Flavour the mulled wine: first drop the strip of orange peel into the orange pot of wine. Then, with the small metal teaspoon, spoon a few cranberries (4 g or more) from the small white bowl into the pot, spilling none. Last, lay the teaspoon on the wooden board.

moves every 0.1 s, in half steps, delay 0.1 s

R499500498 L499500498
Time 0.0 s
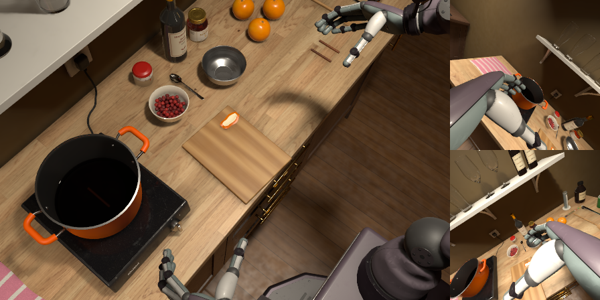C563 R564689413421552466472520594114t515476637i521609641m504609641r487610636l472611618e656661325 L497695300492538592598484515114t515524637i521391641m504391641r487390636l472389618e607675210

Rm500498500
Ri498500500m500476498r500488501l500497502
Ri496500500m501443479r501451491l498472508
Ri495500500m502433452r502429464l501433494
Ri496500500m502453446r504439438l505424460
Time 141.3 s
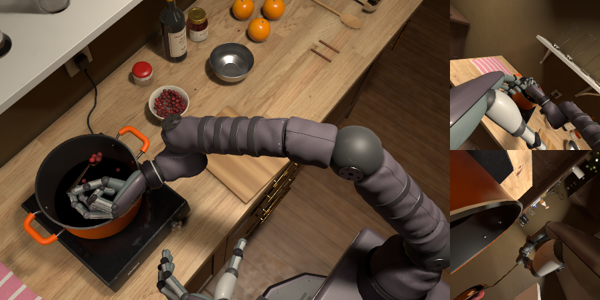C563 R427727339401495512487526404000t503546636i520536635m509551642r491536557l477536552e563680342 L496695300492538592598484515114t515524637i521391641m504391641r487390636l472389618e607675210

R501494465488500500500
R504496475482502501500
R504498486474502503500
R506498494471500505500
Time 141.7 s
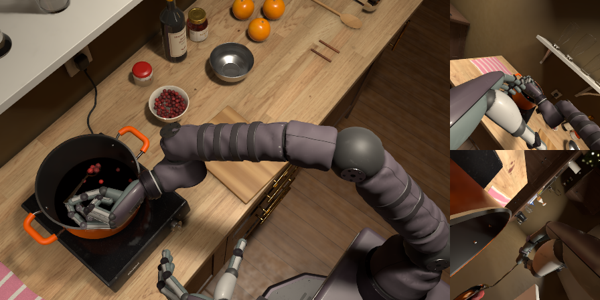C563 R427727334401496513486519403000t503546636i520536635m509551642r491536557l477536552e564679341 L496695300492538592598484515114t515524637i521391641m504391641r487390636l472389618e607675210

R507500500468500505500
R508500502466500506500
R507500505466500506500
R506500503467500507500
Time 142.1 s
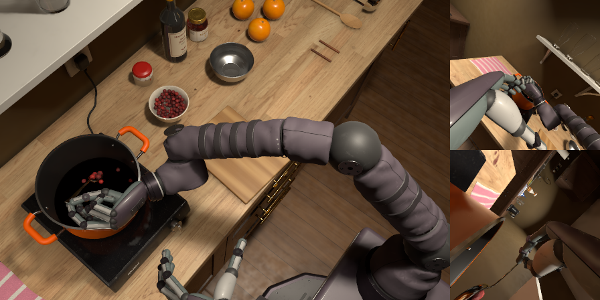C563 R427727334401496514486500401000t503546636i520536635m509551642r491536557l477536552e563681345 L496695300492538592598484515114t515524637i521391641m504391641r487390636l472389618e607675210

R506500503467500507500
R506498503467500507500e494518517
R505498501468498509500
R505500501469498511500
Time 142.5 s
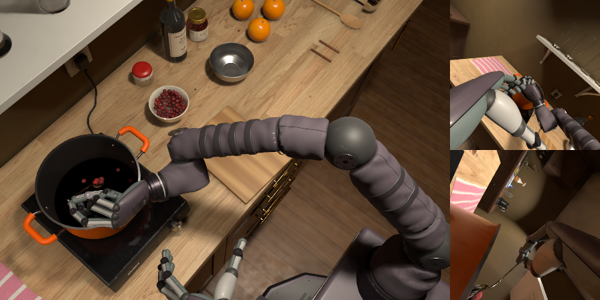C563 R428727334401495515486481403000t503546636i520536635m509551642r491536557l477536552e563684349 L496695300492538592598484515114t515524637i521391641m504391641r487390636l472389618e607675210

R504502500469496511500
R504502502470496513500
R503500501469496514500
R503502501469496514500
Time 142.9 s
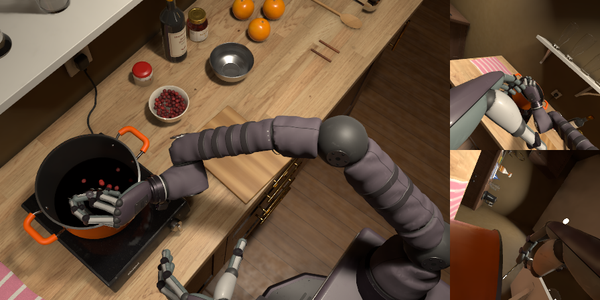C563 R428728335401492514490463408000t503546636i520536635m509551642r491536557l477536552e561688352 L496695300492538592598484515114t515524637i521391641m504391641r487390636l472389618e607675210

R503500501469498514500
R503502501470498513500
R503500498471498514500
R504500500475496512500e482530508
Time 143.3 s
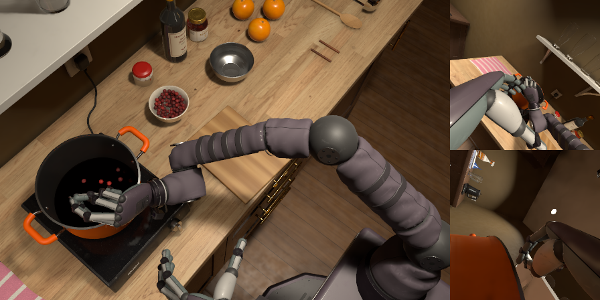C563 R428728335402488515494447415000t503546636i520536635m509551642r491536557l477536552e558694355 L496695300492538592598484515114t515524637i521391641m504391641r487390636l472389618e607675210

R504498500483498510500
hold
R502498499497500502500
hold
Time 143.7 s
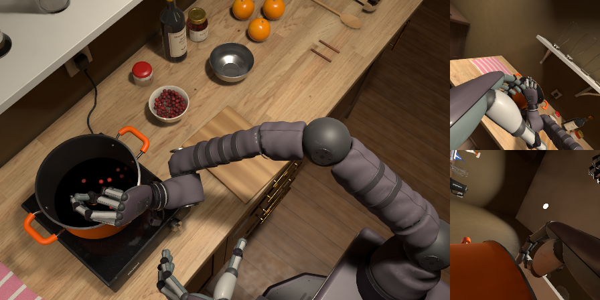C563 R428728335402484515498439421000t503546636i520535635m509551642r491536557l477536552e556697356 L496695300492538592598484515114t515524637i521391641m504391641r487390636l472389618e607675210

hold
hold
hold
hold
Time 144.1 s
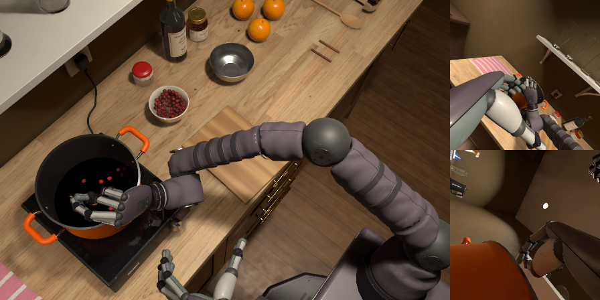C563 R428728335402484515498439421000t503546636i520535635m509551642r491536557l477536552e556698356 L496695300492538592598484515114t515524637i521391641m504391641r487390636l472389618e607675210

R503498498
hold
hold
R503496498
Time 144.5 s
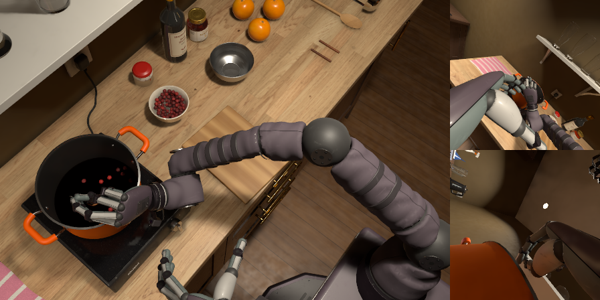C563 R428728335402484515498439421000t503546636i520535635m509551642r491536557l477536552e556698356 L496695300492538592598484515114t515524637i521391641m504391641r487390636l472389618e607675210

hold
hold
hold
R502484503503500498500
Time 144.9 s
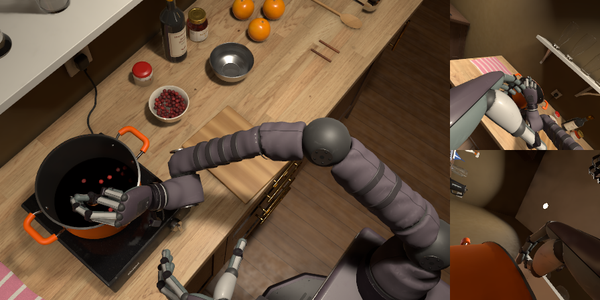C563 R428728334402484515498439421000t503546636i520535635m509551642r491536557l477536552e556697356 L496695300492538592598484515114t515524637i521391641m504391641r487390636l472389618e607675210

R501468506507500496500
R502452511510500494500
R502446511514500492500
R503446512516498488500
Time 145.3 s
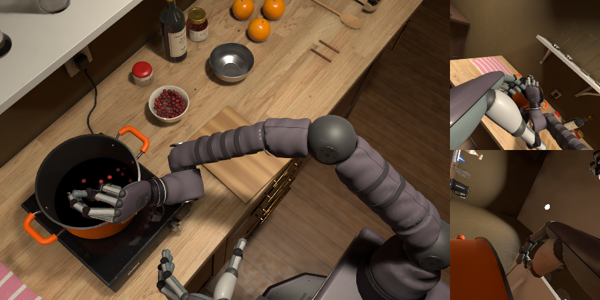C563 R428723336402486514496442419000t503546636i520535635m509551642r491536557l477536552e558695356 L496695300492538592598484515114t515524637i521391641m504391641r487390636l472389618e607675210

R504450511520498486500
R506454510521498485500
R507460508523498484500
R507464508521498485500
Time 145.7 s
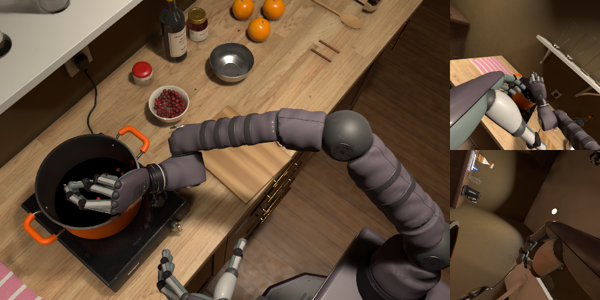C563 R428716337401492512493452413000t503546636i520535635m509551642r491536557l477536552e563687355 L496695300492538592598484515114t515524637i521391641m504391641r487390636l472389618e607675210

R507470508520498486500
R506478506
R504488502509500495500
hold
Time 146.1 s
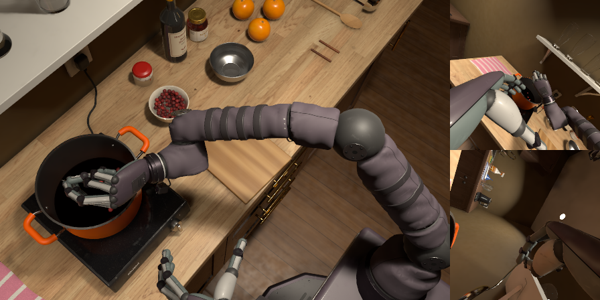C563 R429712338401498511491461408000t503546636i520535635m509551642r491536557l477536552e567682352 L496695300492538592598484515114t515524637i521391641m504391641r487390636l472389618e607675210

hold
hold
R517498513503504498500e513486495
R533498529506508494500
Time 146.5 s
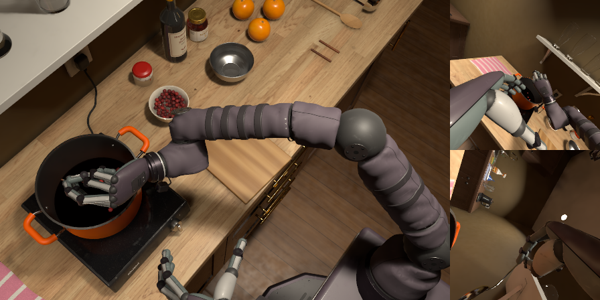C563 R429712339401498511491462408000t503546636i520535635m509551642r491536557l477536552e567681352 L496695300492538592598484515114t515524637i521391641m504391641r487390636l472389618e607675210

R555500547511512491500
R570500557514516488500
R580504562515516487500
R584506562515516487500
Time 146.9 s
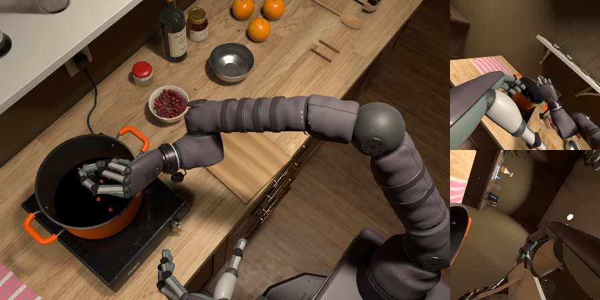C563 R437712346402502518482469407000t503546636i520535635m509551642r491536557l477536552e574676352 L496695300492538592598484515114t515524637i521391641m504391641r487390636l472389618e607675210

R588510560515514487500
R589514557513512486500
R589520555511508482500e570466497
R590528547508506482500
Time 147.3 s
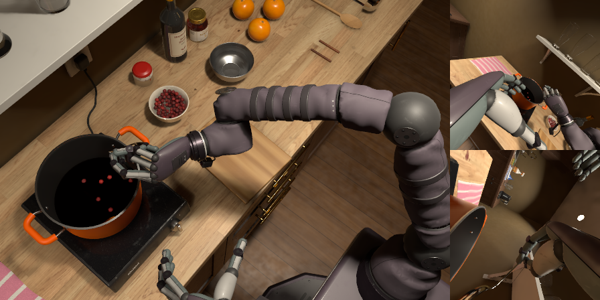C563 R453715358404509526472479406000t503546636i520535635m509551642r491536557l477536552e589668353 L496695300492538592598484515114t515524637i521391641m504391641r487390636l472389618e607675210

R589536538506504483500
R590544531504504484500
R589550529504502484500
R587552526504502484500
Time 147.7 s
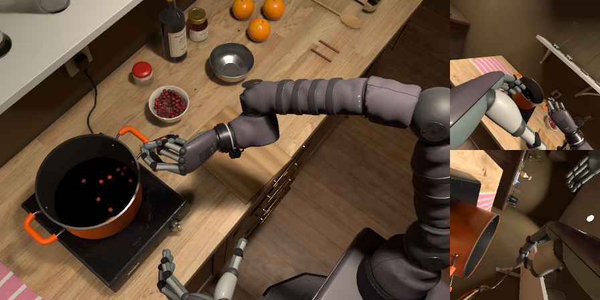C563 R468723364406517529468485406000t503546636i520535635m509551642r491536557l477536552e599664353 L496695300492538592598484515114t515524637i521391641m504391641r487390636l472389618e607675210

R586556524504502484500
R584558525504502486500
R581562525504502486500
R578564527504502484500
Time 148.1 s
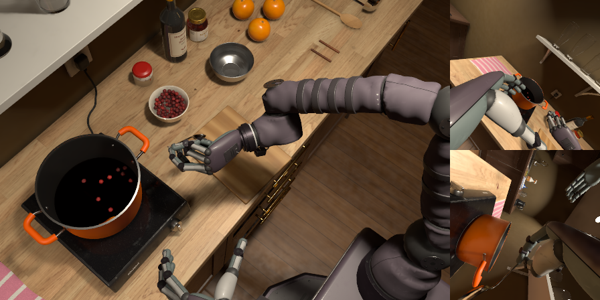C563 R481731368408524530467489406000t503546636i520535635m509551642r491536557l477536552e605663353 L496695300492538592598484515114t515524637i521391641m504391641r487390636l472389618e607675210

R574568529504502484500
R568570530505502481500
R560576535505502481500
R549578541506504478500
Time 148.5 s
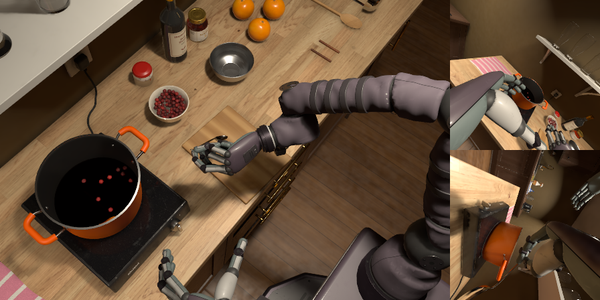C563 R493743373411531532465495407000t503546636i520535635m509551642r491536557l477536552e610663354 L496695300492538592598484515114t515524637i521391641m504391641r487390636l472389618e607675210

R542584540505506476500
R536584542505508476500
R535586540507510475500
R531588538507510475500e462512510
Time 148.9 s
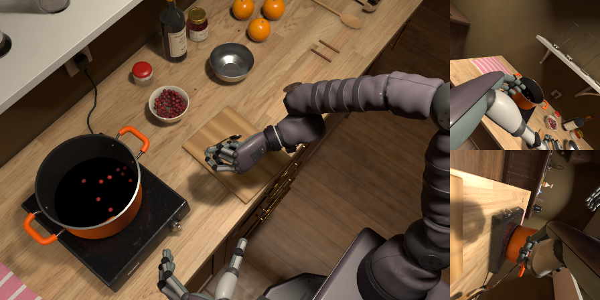C563 R501759381417543537461503408000t503546636i520535635m509551642r491536557l477536552e607665357 L496695300492539592598484515114t515524637i521391641m504391641r487390636l472389618e607675210

R528590532506510474500
R523590528506510474500
R515578519505508476500
R510564513503506482500
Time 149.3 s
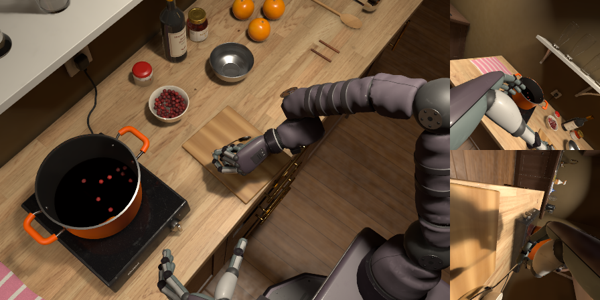C563 R505773386425552542457511410000t503546636i520535635m509551642r491536557l477536552e601666359 L496695300492539592598484515114t515524637i521391641m504391641r487390636l472389618e607675210

R505538504
R503518501501502495500
hold
hold
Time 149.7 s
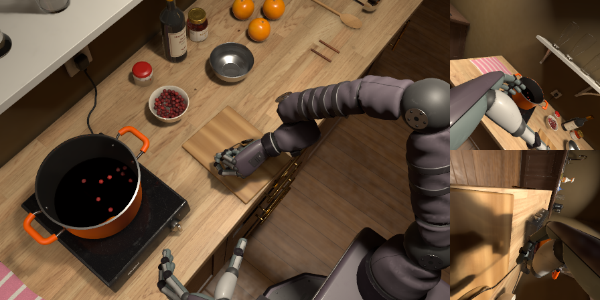C563 R506780388429556544456515411000t503546636i520535635m509551642r491536557l477536552e596669360 L496695300492539592598484515114t515524637i521391641m504391641r487390636l472389618e607675210

R502500499
hold
R502504499501500497500
R499514498502500496500
